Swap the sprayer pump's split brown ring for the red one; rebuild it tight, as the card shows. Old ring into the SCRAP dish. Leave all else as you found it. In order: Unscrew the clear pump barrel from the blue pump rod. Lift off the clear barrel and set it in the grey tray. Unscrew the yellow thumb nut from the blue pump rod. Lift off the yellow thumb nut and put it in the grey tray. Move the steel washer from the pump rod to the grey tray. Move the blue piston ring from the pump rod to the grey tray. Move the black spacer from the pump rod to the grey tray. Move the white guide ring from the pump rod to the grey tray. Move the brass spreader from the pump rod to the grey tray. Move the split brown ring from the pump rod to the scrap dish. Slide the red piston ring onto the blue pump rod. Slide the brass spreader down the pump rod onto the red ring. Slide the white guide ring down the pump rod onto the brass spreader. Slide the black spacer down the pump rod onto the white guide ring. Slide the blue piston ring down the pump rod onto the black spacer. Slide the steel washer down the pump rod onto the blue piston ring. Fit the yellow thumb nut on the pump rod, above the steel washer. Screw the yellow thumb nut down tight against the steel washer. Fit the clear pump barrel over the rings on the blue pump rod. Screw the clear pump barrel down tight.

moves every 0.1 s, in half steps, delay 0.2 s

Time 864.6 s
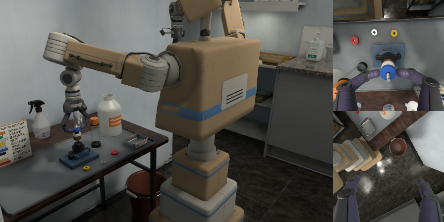C521 R510565612500600500479500598126t500426646i500574647e568489601 L404629517500600500435500424031t500524630i500476631e416536469

Lt500496498i500508496
Li500507497
Lt500495499i500508498
hold
hold
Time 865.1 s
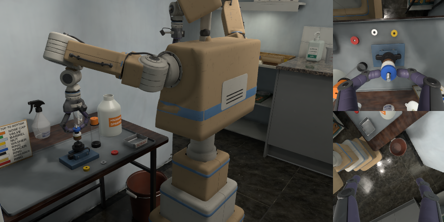C521 R510565612500600500479500598126t500426646i500574647e568489601 L404629517500600500435500424029t500524629i500478629e416536469

hold
L502484501i500508497
L502468501
L502452499
L503442495
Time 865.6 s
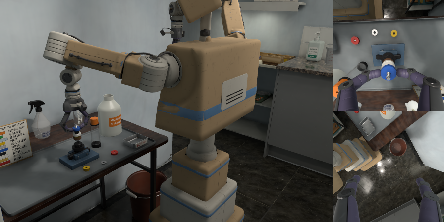C521 R510565612500600500479500598126t500426646i500574647e568489601 L404626517500600500435500424029t500523630i500478630e416535469

L502446478
L499458456
L496486431
L495512412e497506425
L495542410e497522427
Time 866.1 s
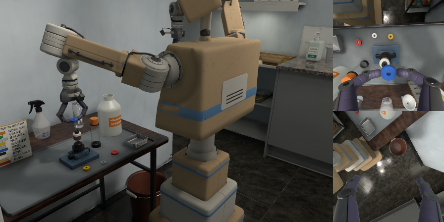C521 R510565612500600500479500598126t500426646i500574647e568489601 L403616509500600500435500424029t500523630i500478630e416530460

L495562418e496536437
L497578435e495546457
L497586448e495546472
L501594459e494558484
L500594469e494562492
